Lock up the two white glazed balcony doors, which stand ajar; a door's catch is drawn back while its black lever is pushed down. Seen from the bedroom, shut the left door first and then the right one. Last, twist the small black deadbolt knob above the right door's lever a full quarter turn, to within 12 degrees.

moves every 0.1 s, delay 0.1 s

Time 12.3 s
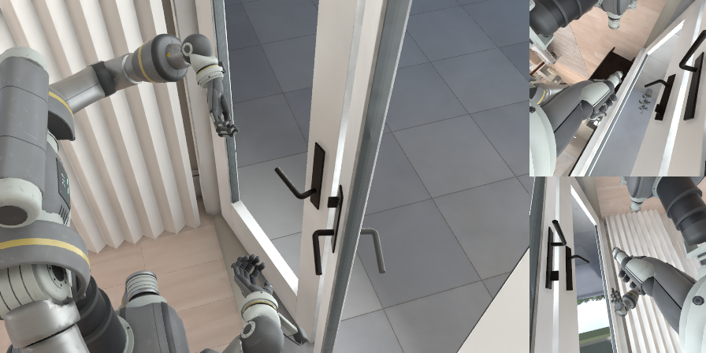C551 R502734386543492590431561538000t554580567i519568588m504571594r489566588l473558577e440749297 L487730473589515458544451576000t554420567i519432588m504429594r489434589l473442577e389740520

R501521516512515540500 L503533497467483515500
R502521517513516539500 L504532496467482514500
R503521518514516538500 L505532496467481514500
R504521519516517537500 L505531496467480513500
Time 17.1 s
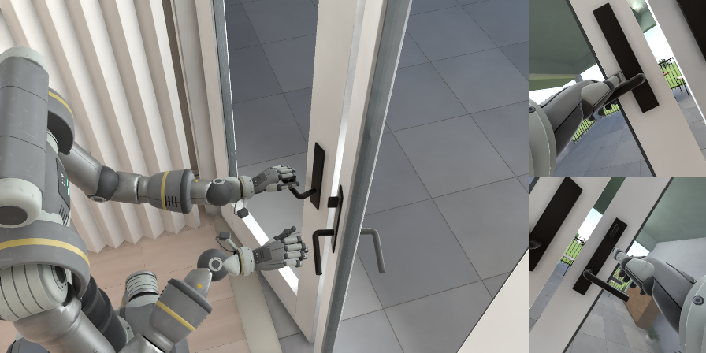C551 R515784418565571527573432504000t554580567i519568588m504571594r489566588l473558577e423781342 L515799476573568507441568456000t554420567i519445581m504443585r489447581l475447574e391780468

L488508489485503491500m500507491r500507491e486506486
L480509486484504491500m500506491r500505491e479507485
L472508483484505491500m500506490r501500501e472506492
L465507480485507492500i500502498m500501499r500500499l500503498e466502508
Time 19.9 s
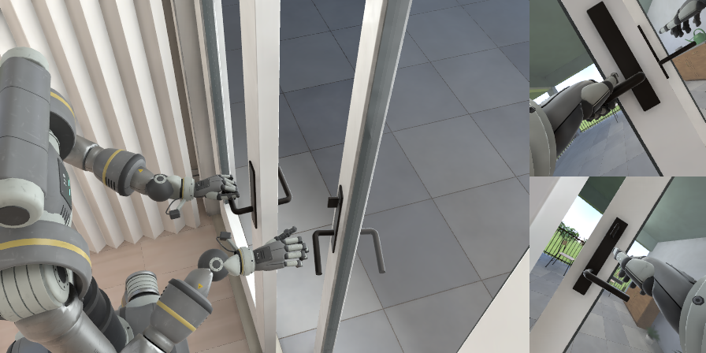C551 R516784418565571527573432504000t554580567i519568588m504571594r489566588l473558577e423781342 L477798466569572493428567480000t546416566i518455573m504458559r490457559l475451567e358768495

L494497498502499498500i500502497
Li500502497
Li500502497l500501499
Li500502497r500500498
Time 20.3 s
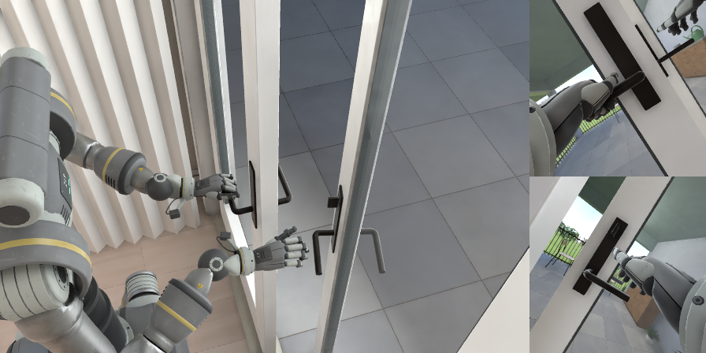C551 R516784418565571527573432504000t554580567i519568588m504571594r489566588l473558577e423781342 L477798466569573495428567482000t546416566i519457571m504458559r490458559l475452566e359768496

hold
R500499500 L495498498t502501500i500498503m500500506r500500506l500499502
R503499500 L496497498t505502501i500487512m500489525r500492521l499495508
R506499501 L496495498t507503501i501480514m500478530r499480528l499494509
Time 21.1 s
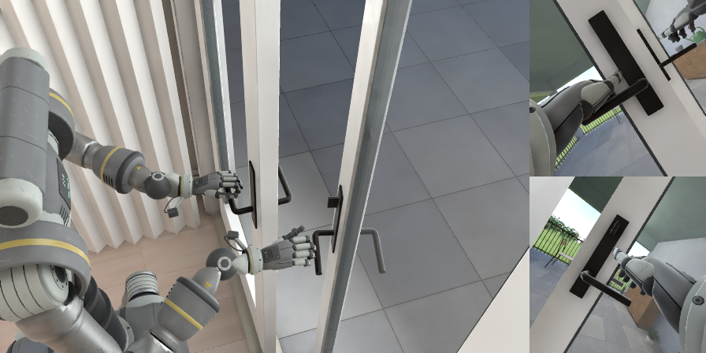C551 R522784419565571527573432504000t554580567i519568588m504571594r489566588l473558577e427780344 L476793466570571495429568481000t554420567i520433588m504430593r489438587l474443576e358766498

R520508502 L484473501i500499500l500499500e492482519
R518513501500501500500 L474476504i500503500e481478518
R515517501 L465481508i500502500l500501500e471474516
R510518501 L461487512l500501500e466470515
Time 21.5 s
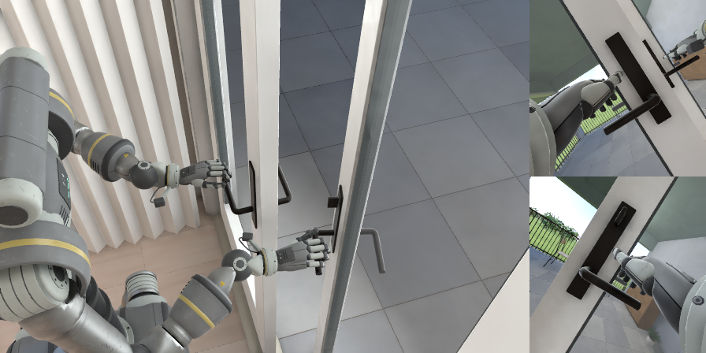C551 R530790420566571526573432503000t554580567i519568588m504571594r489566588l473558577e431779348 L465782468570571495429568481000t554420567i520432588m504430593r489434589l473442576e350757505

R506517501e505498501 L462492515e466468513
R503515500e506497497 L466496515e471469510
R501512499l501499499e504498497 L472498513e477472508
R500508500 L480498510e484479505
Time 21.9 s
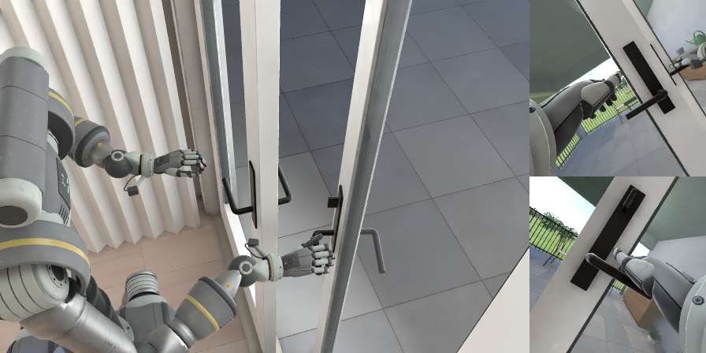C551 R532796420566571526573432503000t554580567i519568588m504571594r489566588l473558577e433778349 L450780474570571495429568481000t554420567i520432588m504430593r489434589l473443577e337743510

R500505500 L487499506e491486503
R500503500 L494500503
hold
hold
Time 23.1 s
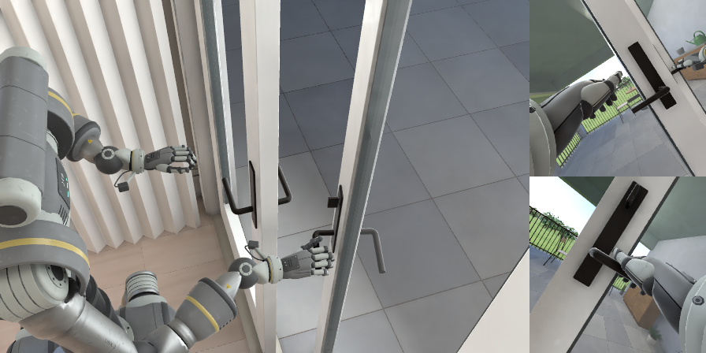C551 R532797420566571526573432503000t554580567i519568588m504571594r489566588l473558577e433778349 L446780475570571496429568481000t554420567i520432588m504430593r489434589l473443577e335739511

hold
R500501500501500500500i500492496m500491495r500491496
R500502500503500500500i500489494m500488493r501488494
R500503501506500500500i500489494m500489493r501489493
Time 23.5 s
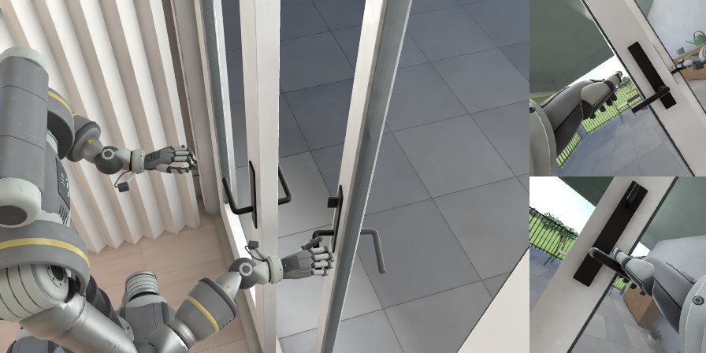C551 R532798420566570527573431502000t554580567i519561585m504563589r489558585l473557576e432778349 L446780475570571496429568481000t554420567i520432588m504430593r489434589l473443577e335739511

R500505502508500500500i499491493m500490492r501491492e498502502
R498507503511500501500i499492492m500491492r500492491e500501498
R494508504515499501500i500501501m500492491r500493491e496502498
R488508504517498500500m500493491r500494491e488504499
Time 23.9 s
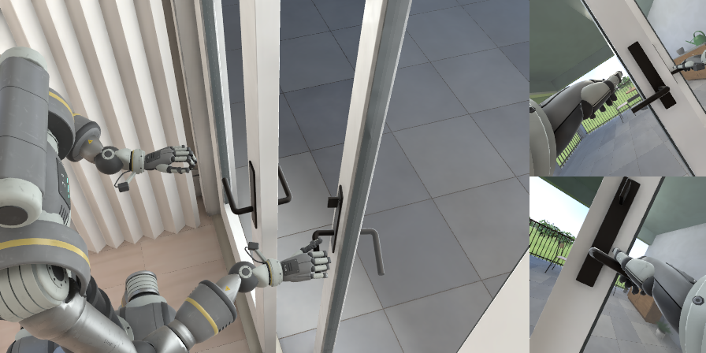C551 R531800421564566538574433491000t554580567i518552579m504552579r490548574l473558576e432779349 L447780475570571496429568481000t554420567i520432588m504430593r489434589l473443577e335739511

R480509503518496500500m500494491r500500501
R471508502518495500500m501494490
R463508500518494501500i500498499m500498496r500500499l501496497
R457506498517493501500t499501500i500498498m500499499r500499499
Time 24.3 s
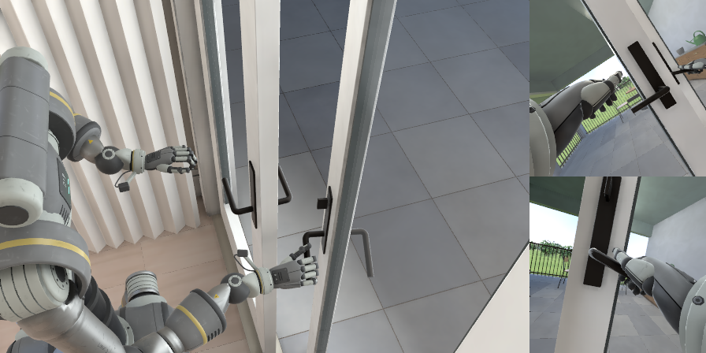C551 R521803422560555558576438481000t554580567i519556583m504546570r490548574l473557575e423781345 L447780475570571496429568481000t554420567i520432588m504430593r489434589l473443577e335739511

R454505496515493501500t498501499i500497497m500499498r500499498
R457505495512493501500t497502499i500496497r500498498l501497498
R463503495509494501500i500496496m500499497r500498497l501496498
R469502495507494501500t496502499i500496496m500499497r500498497
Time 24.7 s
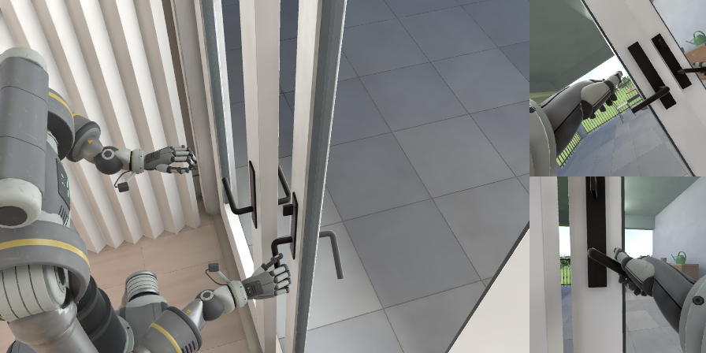C551 R503805419552546572579443478000t552582566i519551580m504545568r490546571l474554572e413781334 L446780475570571496429568481000t554420567i520432588m504430593r489434589l473443577e335739511

R476501496504495500500i500496496m500499497r500498497l500497498
R482500497501496500500t496501499m500499497l500497498
R487500499501497500500t497501500i500497497m500499497r500499497
R491500500501497500500i500498497m500499497r500499497
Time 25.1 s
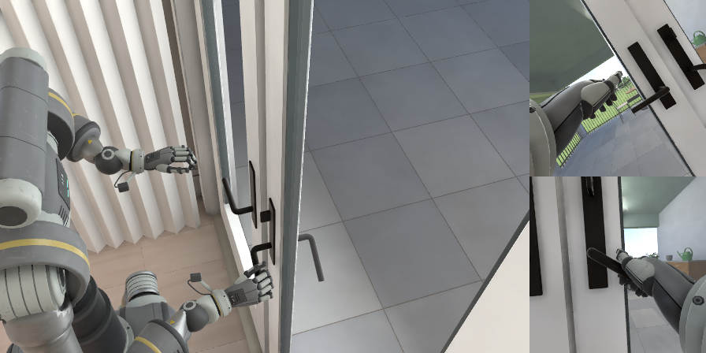C551 R495805416548544576581444481000t547583566i519547576m504543565r490544568l474551570e410779327 L446780475570571496429568481000t554420567i520432588m504430593r489434589l473443577e335739511

R492500501t498501500i500498497m500499497l500499499
R492500501501498500500i500498497m500499497r500499497
R491500500501498500500m500499497l500499499
R493499499498499499500i500498497m500500497r500499497
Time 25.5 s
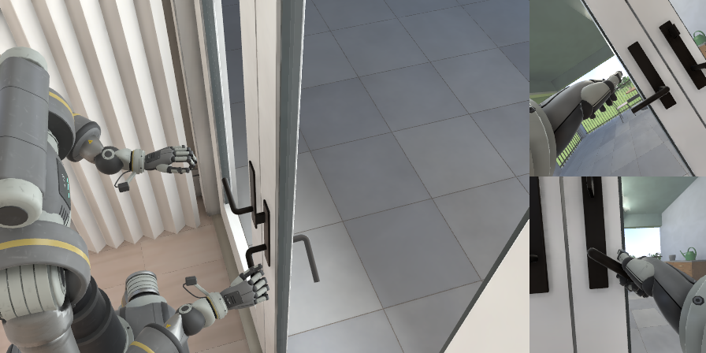C551 R493804415546544577581444483000t546584566i518545574m504542563r490544565l474551569e410778324 L447780475570571496429568481000t554420567i520432588m504430593r489434589l473443577e335739511

R494498498494499498500i500498497l500498499
R495496495489500497500i500498497m500500497r500499497
R496495494485501496500i500498497e482502502
R496493493483501495500m500500497r500499497l501499499e486501500
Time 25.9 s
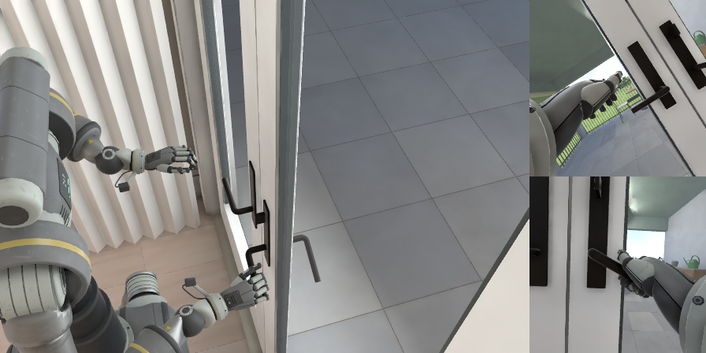C551 R493803413547554570579439494000t546584566i518544573m504543561r490543562l474550568e406779324 L447780475570571496429568481000t554420567i520432588m504430593r489434589l473443577e335739511

R496491493483501494500i500498497m500500497l501499499
R496490494482501494500
R496490494482501494500i500498497m500500497r500499498l500499499
R495491495484500494500i500498497
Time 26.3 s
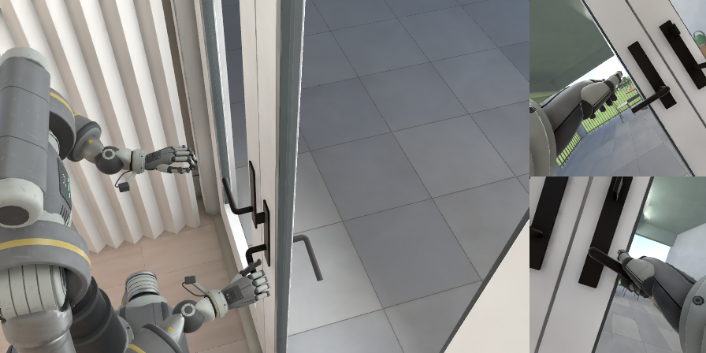C551 R495800409552567553574433512000t546584566i519543572m504543560r490543561l475550567e411776318 L447780475570571496429568481000t554420567i520432588m504430593r489434589l473443577e335739511

R494492496487500495500i500498497m500500497r500500498l500499499
R494494498491500496500i500498497r500500498l500499499
R494496499495500497500
R493497499498500498500i500498497m500500497r500500498l500499499
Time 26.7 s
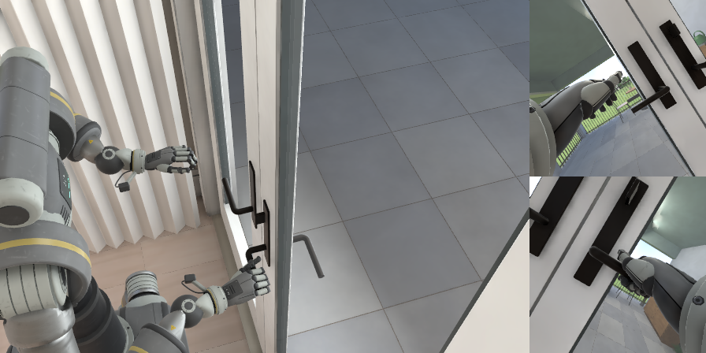C551 R495798408555572543571433522000t546584566i519543571m504543560r490543560l474549566e416773315 L447780475570571496429568481000t554420567i520432588m504430593r489434589l473443577e335739511

R493498500
R493499500500501498500r500500498l500499499
Ri500498497r500500498
Rm500500497l500499499
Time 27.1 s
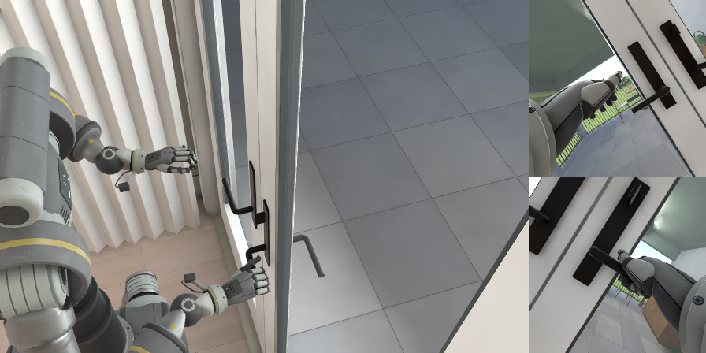C551 R495798408556572541570433523000t546584566i519543570m504543559r490543559l474548566e416773315 L447780475570571495429568481000t554420567i520432588m504430593r489434589l473443577e335739511

R494499500t501500500i500499499m500499500r500500501l500499500
R495499501t504498501i500505507m500502513r500502512l500502503
R496498501t507497501i500515514m500519530r500515526l500506509
R497495501t507496501i501520515m500527530r499521525l500507510
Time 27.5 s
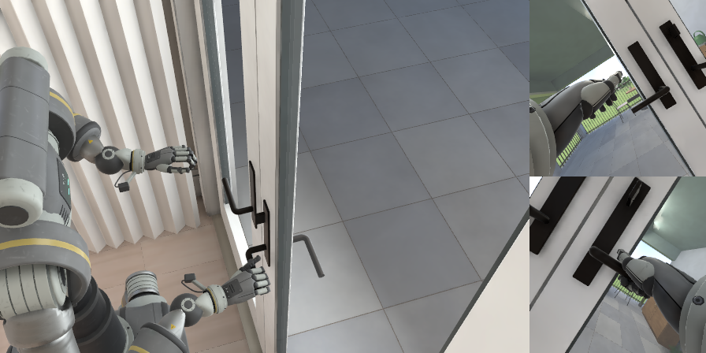C551 R494797408556572541570432523000t549583566i518548578m504545574r490545572l474550569e416773315 L446780475570571496429568481000t554420567i520432588m504430593r489434589l473443577e335739511

R499491501i501519510m500525519r499518515l499507508
R500486500i501516506r500511505l499505503e506496495
R496480498t501500500i500507502m500505502r500505502
R490473497i500502500m500502501
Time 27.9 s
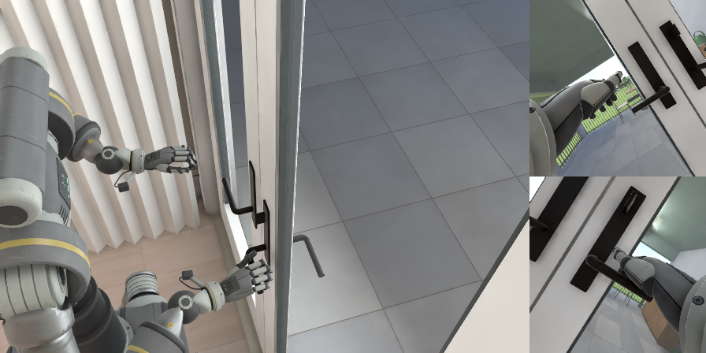C551 R493791408557571542570432522000t554580567i519569589m504569593r489564588l473558577e417772313 L447780475570571496429568481000t554420567i520432588m504430593r489434589l473443577e335739511

R485473496498499498500
R480479495493497493500
R479487495491497491500i500499500
R481492496491497491500e495493489
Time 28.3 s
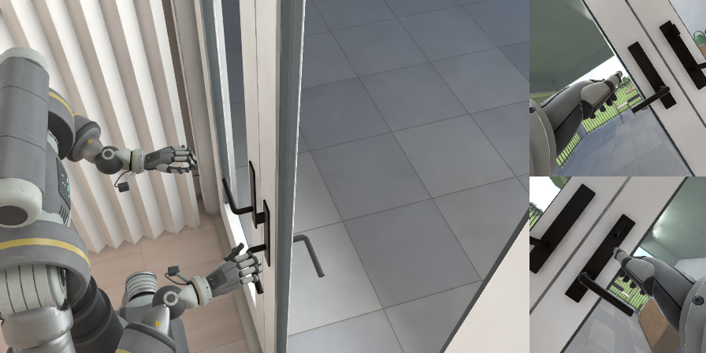C551 R486782405561570538563428530000t554580567i519568588m504570593r489566589l473558577e416769307 L446780475570571496429568481000t554420567i520432588m504430593r489434589l473443577e335739511

R485496497493497493500
R490498497495498495500
R494500499
R498500500
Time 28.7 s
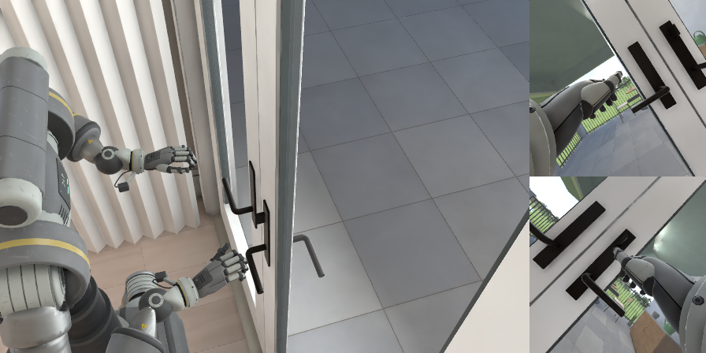C551 R481781404565567534556426537000t554581567i519567588m504570593r489566589l473558577e414767304 L446780475570571496429568481000t554420567i520432588m504430593r489434589l473443577e335739511

R500500500
hold
hold
Rt502498501i500501502
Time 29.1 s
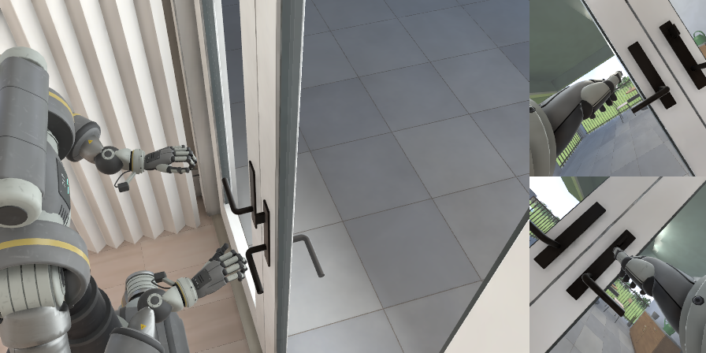C551 R481781404565567534556426537000t554581567i519567588m504570593r489566589l473558577e414767304 L446780475570571496429568481000t554420567i520432588m504430593r489434589l473443577e335739511

Rt510483512i499505510m500503503r500501502
R500500500t506456528i499513516m500507507r500507507l501504505
Rt483433536i499518513m499512509r500515512l502514511
Rt452427526i499512506m499516508r500518510l503525509
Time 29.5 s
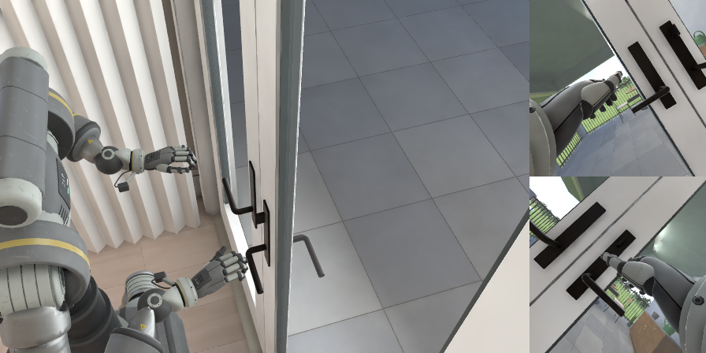C551 R481781404565567534556426537024t560543592i518582604m504578600r489573596l474564583e414767304 L446780475570571496429568481000t554420567i520432588m504430593r489434589l473443577e335739511

Rt457448512r501514506l502526502
Rt470471499i499503499m500506502l501515498
Rt487488497i500503500r500504501
Rr500503500l501500500
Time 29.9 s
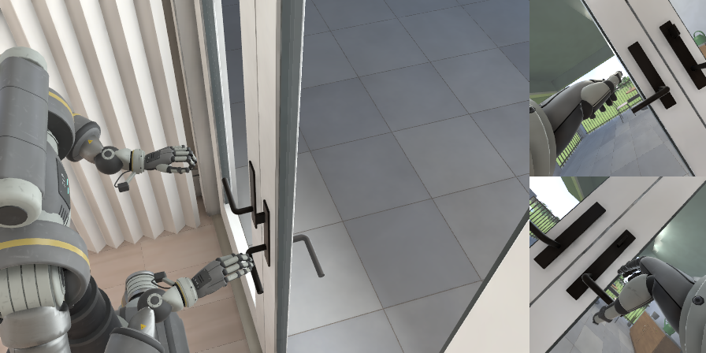C551 R481781404565567534556426537081t515491604i518589604m503589605r490588602l475587586e414767304 L446780475570571496429568481000t554420567i520432588m504430593r489434589l473443577e335739511

R499498500498499498500t497506500i500492501m500495500r500496500l501499501
R497495500495498496500t499512501i500487501m500492500r500491500l501497502
R496492500492497493500t500512501i500486501m500489500r500489500l500495503
R495489501490496490500t500510500i500489500m500489500r500489500l500492503
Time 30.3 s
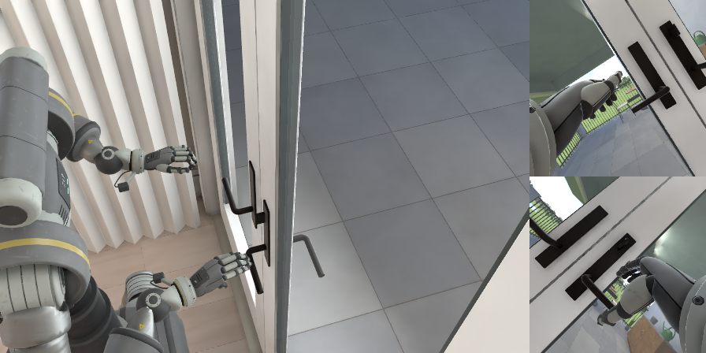C551 R480779404569566532551426544067t513500604i518577605m504582605r490581602l477583588e415766303 L446780475570571496429568481000t554420567i520432588m504430593r489434589l473443577e335739511

R494487502488496488500t500510500i500489500m500489500r500489500l500491503
R494487504487495487500t500511500i500489500m500489500r500489500l500491502
R496487505487495487500t500511500i500489500m500489500r500489500l500492500
R497488506487495487500t500511500i500495500m500489500r500489500l500492499
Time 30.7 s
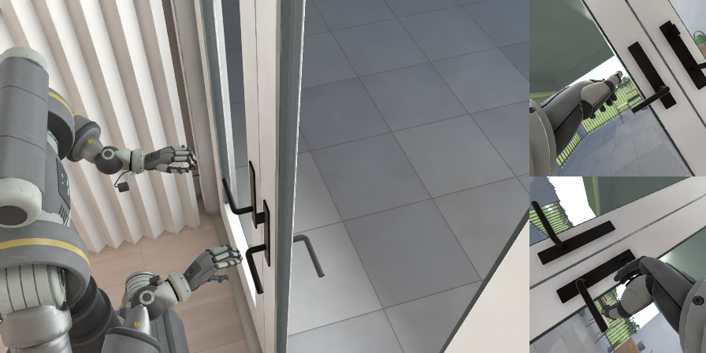C551 R478773405579556525533427561041t513512604i518564605m504568605r490567602l477570593e418764302 L446780475570571496429568481000t554420567i520432588m504430593r489434589l473443577e335739511

R497489507487495487500t500508500i500495500m500495500r500495500e513496500
R498489508487495487500t500503500m500495500r500495500e515496501
R499490508487495488500i500499500m500499500l499498500
R500491509487495488500t501507498i500495499m500497499l500497500
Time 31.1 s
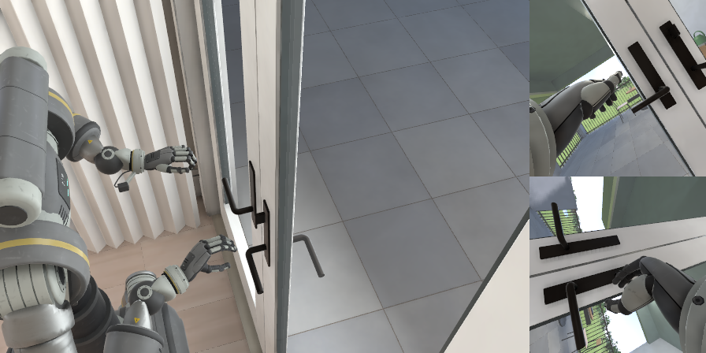C551 R477768408587545522514436576029t513518604i518559605m504561605r490560602l477564592e424763302 L446780475570571496429568481000t554420567i520432588m504430593r489434589l473443577e335739511

R502492510487495487500t500501500i500499500m500499500l500499500
R503493511487495487500t500503500i500498500l500498500
R505493510487496487500t501511498i500494499m500497500
R506493510486496487500t500499500i500501500m500501500
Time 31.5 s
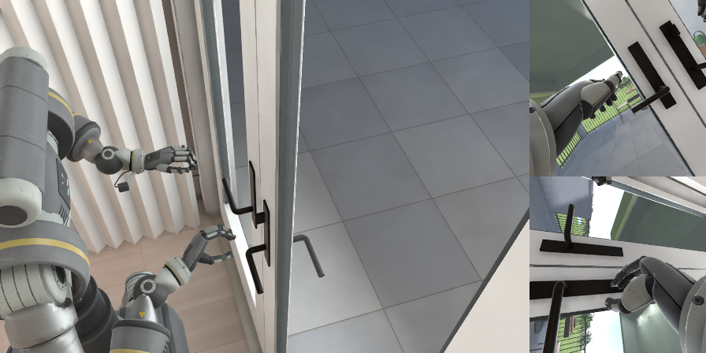C551 R479764413593530520497451587021t513524604i518556605m504559605r490559602l477561592e430762305 L446780475570571496429568481000t554420567i520432588m504430593r489434589l473443577e335739511

R507494511486495488500m500499500
R508495511487495488500
R510496510487495488500
R512497510487495487500
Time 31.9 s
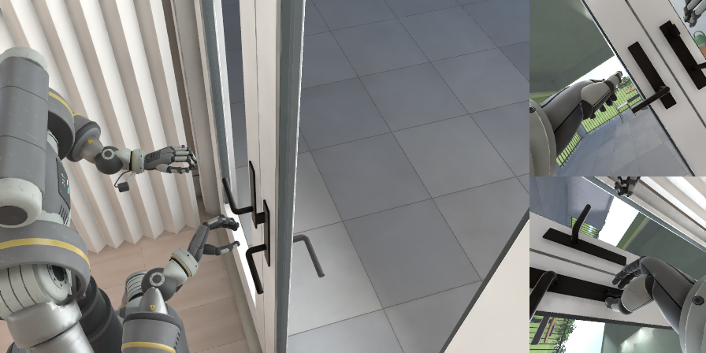C551 R482761417596516522483472595025t513521604i518558605m504559605r490559602l477561592e438760307 L446780475570571496429568481000t554420567i520432588m504430593r489434589l473443577e335739511

R513497509487495487500e522488504
R514498508488495488500
R515498507489496490500
R514499507491497492500
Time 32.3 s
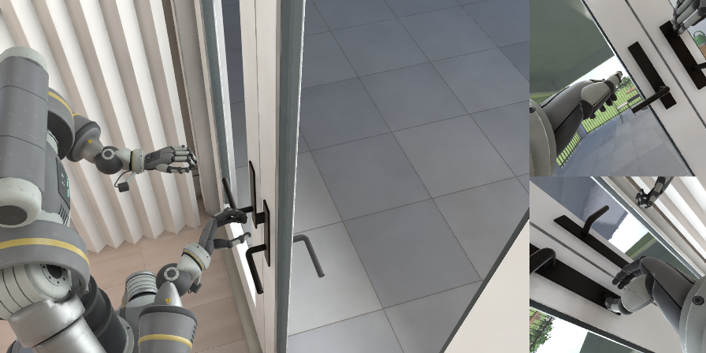C551 R487760421596504527474491596025t513520604i518558605m504558605r490559602l477561592e445756309 L446780475570571496429568481000t554420567i520432588m504430593r489434589l473443577e335739511

R513499506494498495500
R513500504
R510500503
hold
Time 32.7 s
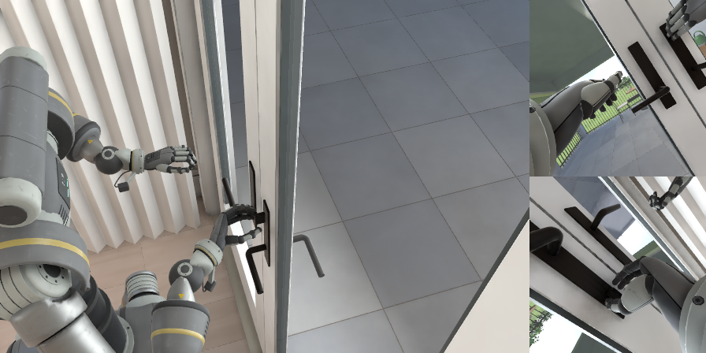C551 R494759424596500529471500596025t513520604i518558605m504558605r490559602l477561592e450753311 L446780475570571496429568481000t554420567i520432588m504430593r489434589l473443577e335739511

hold
hold
R500499501502500501500t500502500i500497500m500497500r500496500l500496500
R501498502504500501500t500504500i500496500m500496500r500494500l500495500
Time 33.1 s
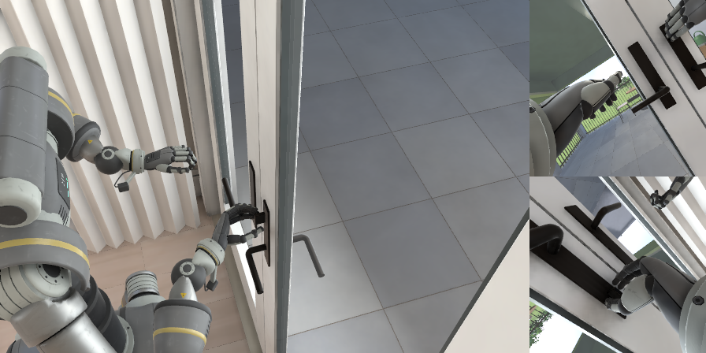C551 R494759424596500529471499596024t513521604i518558605m504558605r490558602l477560592e450754311 L446780475570571496429568481000t554420567i520432588m504430593r489434589l473443577e335739511

R501498502504500501500i500496500m500496500r500494500l500495500
Rt500503500i500496500m500496500r500494500l500495500
R500500500502500500500t500503500i500496500m500496500r500494500l500495500
R500500500503500501500i500496500m500496500r500494500l500495500
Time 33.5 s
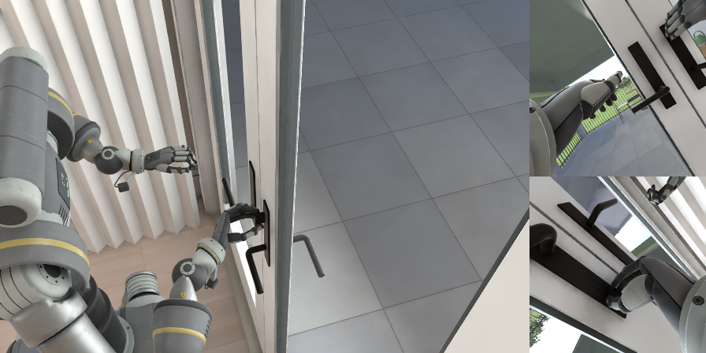C551 R494759424596500529471494596015t513525604i518552605m504553605r490550603l476553592e449755312 L446780475570571496429568481000t554420567i520432588m504430593r489434589l473443577e335739511

R499500501506500502500t500503500i500495500m500496500r500494500l500495500
R499500501510500503500t500503500i500495500m500496500r500499499l500495500
R500500501514500503500t500503500i500495500m500496500l501495500e481518505
R500499501517500504500t500499500i500495500m500495500l501495500
